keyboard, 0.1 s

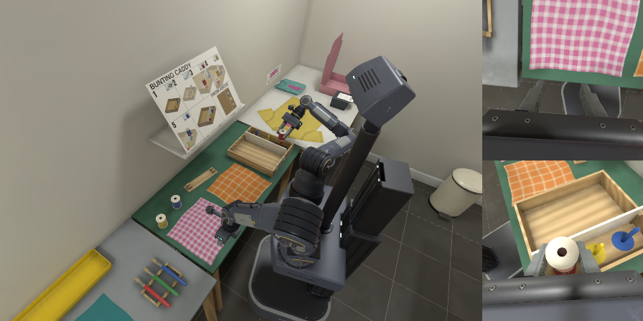R 256 940 1115, -58 68 -44, -61 0 80, 43. L -43 939 476, -18 98 11, 53 0 85, 55. Base. Camera 1065, 2 72 69, 100 -2 0

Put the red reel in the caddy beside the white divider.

R> d1 f1 s1 x11
